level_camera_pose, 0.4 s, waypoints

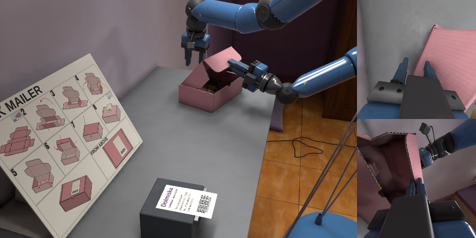R 192 427 1209, -79 -27 56, 21 -96 -16, 7. L 66 451 1282, 1 96 29, 91 11 -40, 43. Base. Camera 575, 0 47 88, 100 -1 0
R548607552421473556521404484007 L517613570501596529591511460043 B500500500

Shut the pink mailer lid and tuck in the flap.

R547609553421477557519403486007 L517613570502596529591510461044 B500499500
